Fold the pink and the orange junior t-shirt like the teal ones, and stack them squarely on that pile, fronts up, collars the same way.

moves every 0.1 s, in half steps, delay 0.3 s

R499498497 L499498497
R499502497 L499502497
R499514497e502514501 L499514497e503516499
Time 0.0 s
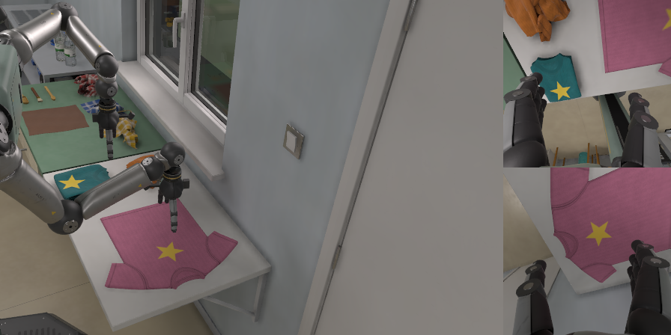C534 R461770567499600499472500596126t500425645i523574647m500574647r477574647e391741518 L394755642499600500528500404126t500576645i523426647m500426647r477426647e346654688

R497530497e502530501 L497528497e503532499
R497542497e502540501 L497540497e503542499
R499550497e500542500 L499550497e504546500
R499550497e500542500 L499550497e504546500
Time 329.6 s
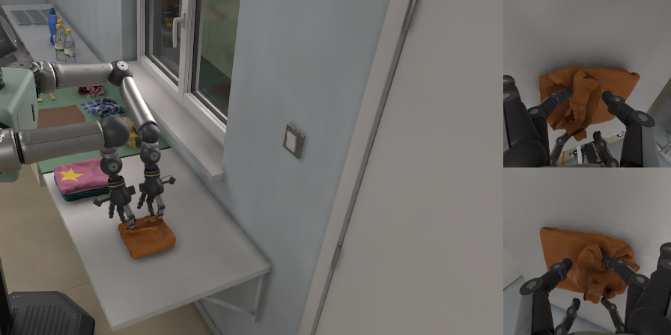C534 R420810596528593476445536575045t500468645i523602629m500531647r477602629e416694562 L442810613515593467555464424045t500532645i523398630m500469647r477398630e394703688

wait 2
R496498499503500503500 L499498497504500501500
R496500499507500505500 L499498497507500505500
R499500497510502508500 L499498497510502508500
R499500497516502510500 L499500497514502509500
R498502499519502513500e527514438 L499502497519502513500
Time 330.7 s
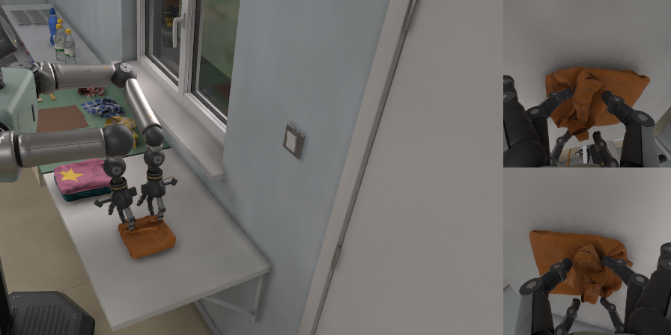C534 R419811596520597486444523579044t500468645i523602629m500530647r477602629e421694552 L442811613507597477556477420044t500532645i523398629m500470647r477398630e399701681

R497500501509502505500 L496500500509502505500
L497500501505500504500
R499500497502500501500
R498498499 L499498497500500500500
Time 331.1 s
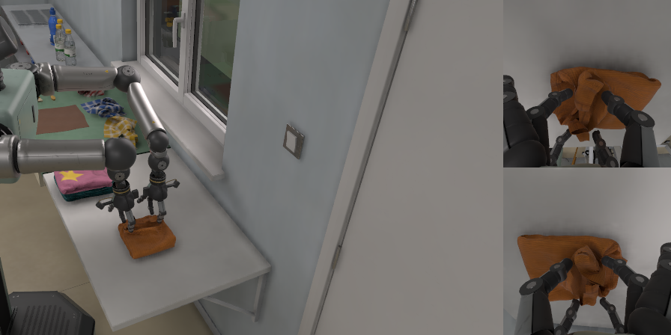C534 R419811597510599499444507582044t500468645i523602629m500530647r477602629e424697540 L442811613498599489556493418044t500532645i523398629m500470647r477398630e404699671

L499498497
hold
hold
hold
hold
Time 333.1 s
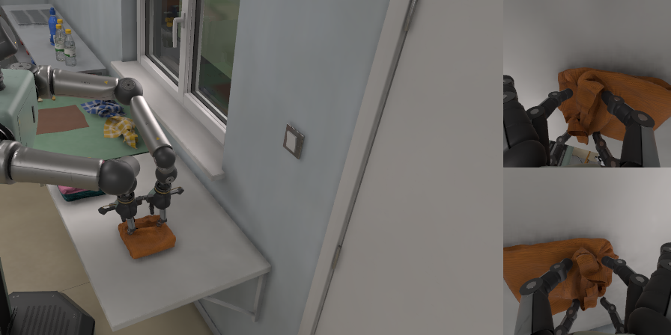C534 R418813597496598521448480583044t500468645i523602629m500530647r477602629e427702520 L442813612483598513552520417044t500532645i523398629m500470647r477398630e411701647

R483498523 L485498524
R483498522e498498527 L485498524
R485498524 L483498523
R485498524 L483498523
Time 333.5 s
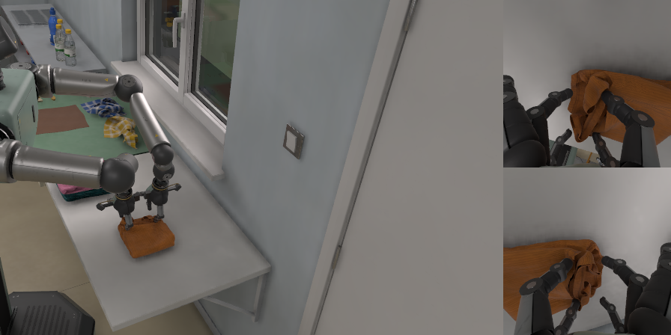C534 R415813603495597522448479583044t500468645i523602629m500530647r477602629e426704524 L439813618483598514552521417044t500532645i523398629m500470647r477398630e410700652

R483500523 L485498524
R483498523 L485498524
R483498523 L483498523
R486498520 L486498520
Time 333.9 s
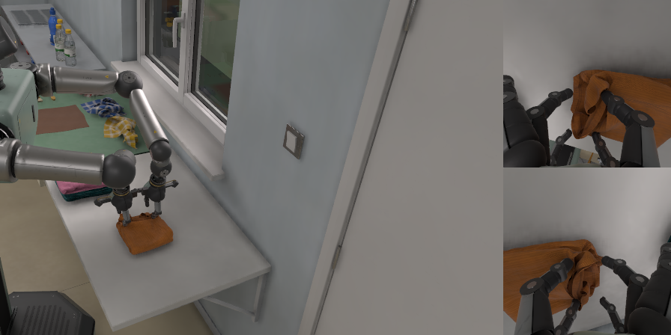C534 R412813608495597522448479583044t500469645i523602629m500530647r477602629e426704529 L436813623483598514552521417044t500532645i523398629m500470647r477398630e409699658

R487498517 L487498517e498492510
R490498511 L489498513
R493498506 L493496508
R497498503 L497498503
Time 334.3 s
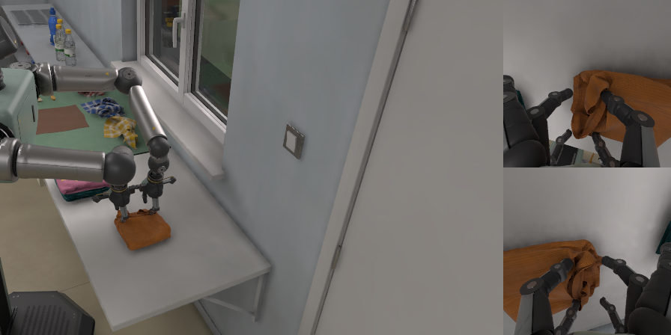C534 R409813613495597522448479583044t500469645i523602629m500530647r477602629e425705534 L433813628483598514552521417044t500532645i523398629m500470647r477398630e407698663

R497498501
hold
hold
hold
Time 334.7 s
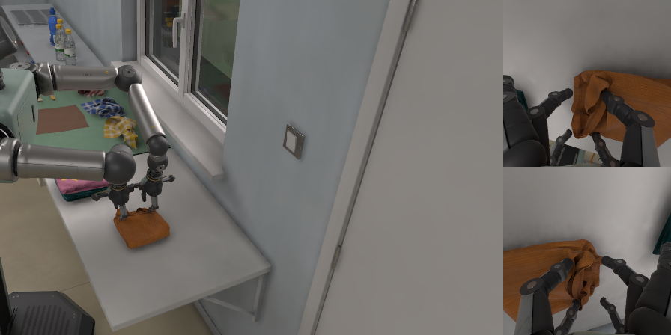C534 R408813615495597522448479583044t500469645i523602629m500530647r477602629e425706536 L432813630483598514552521417044t500532645i523398629m500470647r477398630e407697665

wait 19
R498496499 L498494499
R498492499 L497492501
R496488500 L496488500
R496486500 L495486502502500501500
R494484504502500501500 L494482504
R496482505 L493480506501500503500
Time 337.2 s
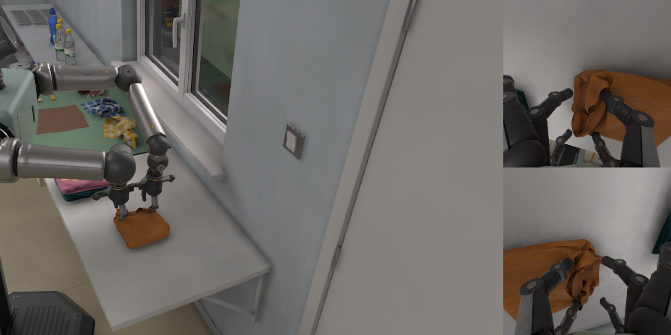C534 R408812615495597522448479583044t500469645i523602629m500530647r477602629e425705536 L432812630483598514552521417044t500532645i523398629m500470647r477398630e407696665

R495480507502500501500 L493480506501500503500
R493480508504500501500 L493480508503500503500
R490482509 L492482510504500501500
R490484509504500501500 L491484512504500501500
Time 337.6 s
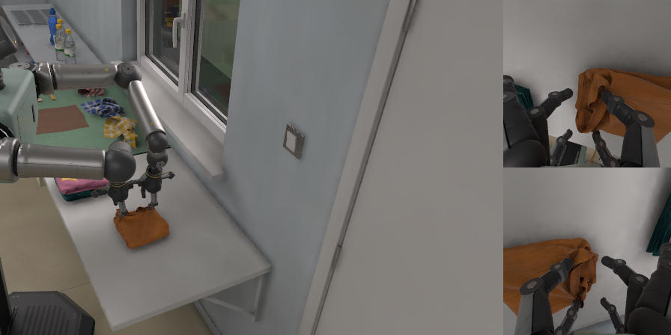C534 R407809616495597523448478583044t500469645i523602629m500530647r477602629e425704536 L431809631482597515552522417044t500532645i523398629m500470647r477398630e406694666

R489486513503500503500 L489486513504500501500
R490490516503500503500 L488490515504500501500
R489494517504500501500e498498512 L488492515503500503500
R488496515504500501500 L487494517503500503500
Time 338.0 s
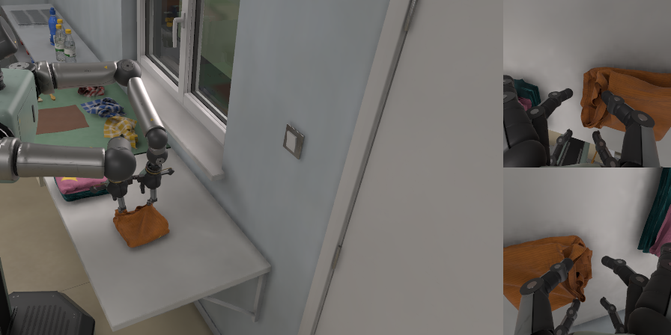C534 R406805618494597525448476582044t500469645i523602629m500530647r477602629e425702536 L430805634480597517551525418044t500532645i523398629m500470647r477398630e406692667

R488496515504500501500 L487496517504500501500
R488496515504500501500 L488498515504500501500
R489498513504500501500 L489498513504500501500
R490498511 L491498512504500501500
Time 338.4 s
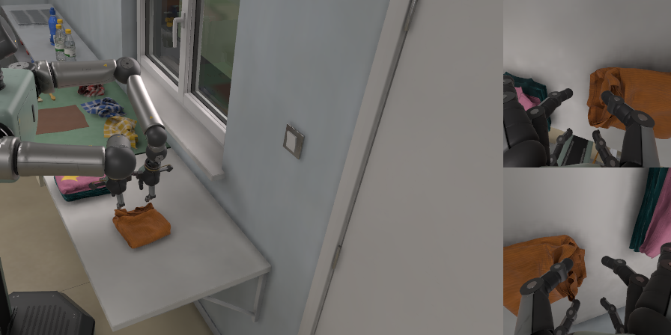C534 R404804622492596527449473582044t500469645i523602629m500530647r477602629e425702538 L427804637478596519551527418044t500532645i523398629m500470647r477398630e405690669

R493498508502500501500 L493498508
R496498505502500501500 L494498504502500501500
hold
L498498499
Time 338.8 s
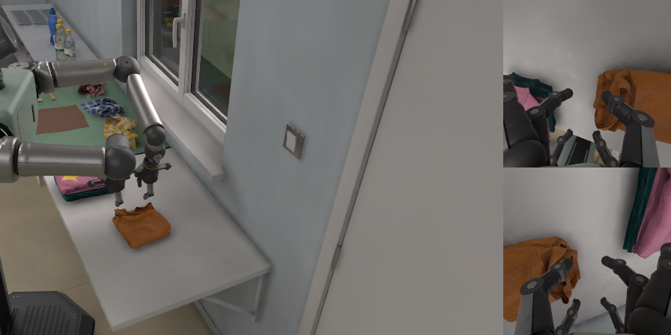C534 R401804625491595529449470581044t500469645i523602629m500530647r477602629e424703539 L425804641478595521551530419044t500532645i523398629m500470647r477398630e404690670

hold
hold
R496490499 L499490497
R499480497498500499500 L500480496498502499500
R503470492496502499500 L502470490496502499500
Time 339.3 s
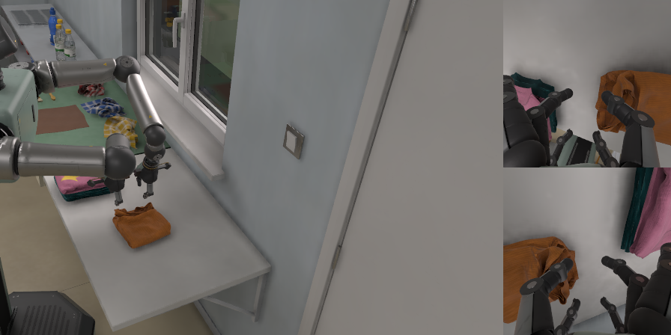C534 R401804626491595530449470581044t500469645i523602629m500530647r477602629e424704539 L425804642477595522550531419044t500532645i523398629m500470647r477398630e404690670

R506464485494502498500 L506464485494502498500
R510462474493502495500 L514460473493502495500
R517462466491502495500 L518462462491502495500
R524470458489502494500 L524468453489500494500
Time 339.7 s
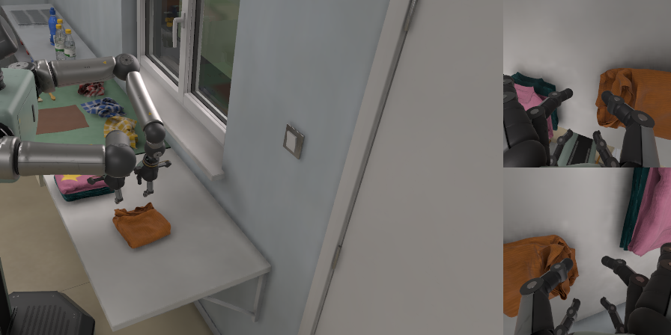C534 R401800626491595529450471581044t500469645i523602629m500530647r477602629e424701539 L425800641478595521550529418044t500532645i523398629m500470647r477398630e404688671

R529480451489500494500e505466476 L527478450489500494500
R528486448491500495500e503470474 L529484449491500495500
R530488447491500495500 L529488449491500495500
R530492447491500495500 L528492448491500495500
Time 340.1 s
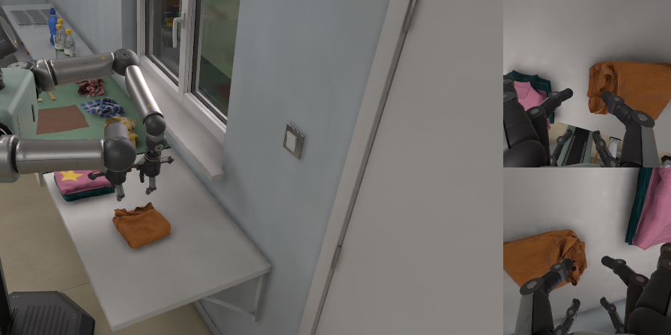C534 R405793619495597523450478584044t500469645i523602629m500530647r477602629e425694536 L430793633482597515550522416044t500532645i523398629m500470647r477398630e403684671

R530496447491500495500 L528496446491500495500
R529500449491500495500 L529500449491500495500
R529504449489500494500 L529504449491500495500
R529508449489500494500 L529508449490500492500
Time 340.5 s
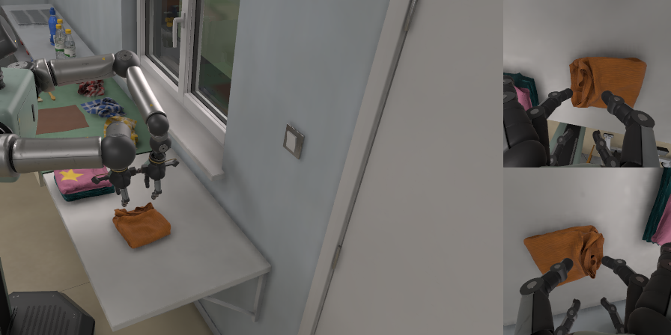C534 R412791608499599517449485585044t500469645i523602629m500530647r477602629e426689530 L437790623485599508551515415044t500532645i523398629m500470647r477398630e405683666

R529512451491500495500 L529512451490500492500
R523514460493500495500e500494483 L523514460493500495500
R521514467493500495500 L519512466493500495500
R515510476 L513510475
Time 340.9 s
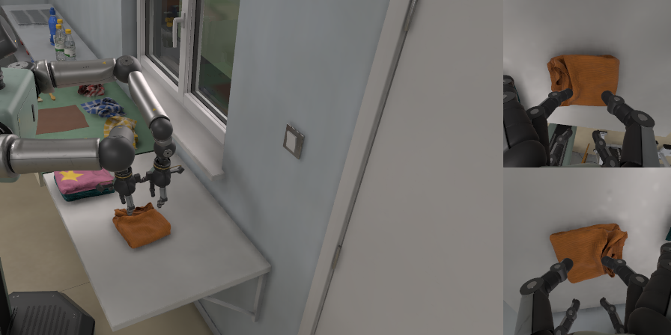C534 R419792597503599510449493586044t500469645i523602629m500530647r477602629e426687525 L444791611489599502551507414044t500532645i523398629m500470647r477398630e408686660

R509506482496500499500 L508506484497500497500
R503504491 L503504491
hold
hold
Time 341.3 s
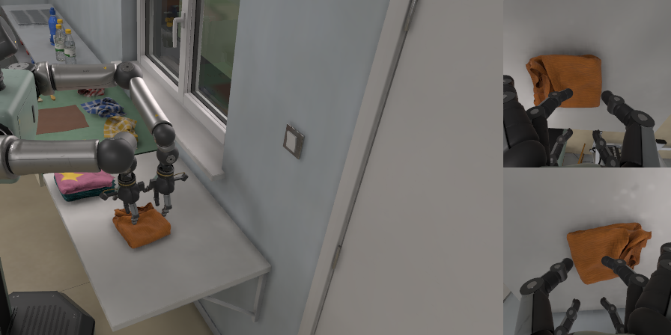C534 R424795589506600505448498586044t500469645i523602629m500530647r477602629e426686522 L448794604492600497551501414044t500532645i523398629m500470647r477398630e409689655

hold
hold
hold
L497496501
R497498501
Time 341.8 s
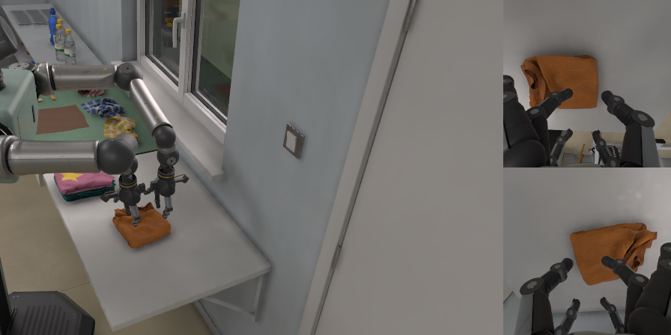C534 R425795588506600504448499586044t500469645i523602629m500530647r477602629e426687521 L449795602493600496551500414044t500532645i523398629m500470647r477398630e409690655

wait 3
Lt500509500i500511508m500507501r500504503
Li500514510m500506502r500511509
Li500514510m500507502r500509507
Lt500505500i500514509m500509500r500512508
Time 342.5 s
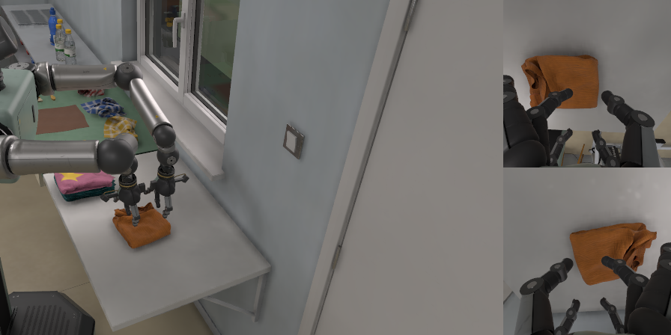C534 R425795588506600504448499586044t500469645i523602629m500530647r477602629e426687522 L449795603493600496551500414044t500532645i523398629m500470647r477398630e409690655

Li500515508m500510499r500514509
Li500515507m500511498r500515508
Li500515507m500510498r500515507
Li500516506m500507499r500516507
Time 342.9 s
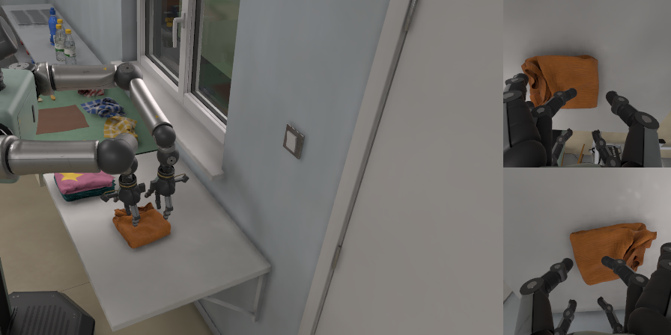C534 R425795588506600504448499586044t500469645i523602629m500530647r477602629e426687522 L449795603493600496551500414045t500540645i523412640m500477649r477411640e409690655

Li500516505r500516506
Li500516504r500516505
Li500516503r500516504
Li500516502r500517503
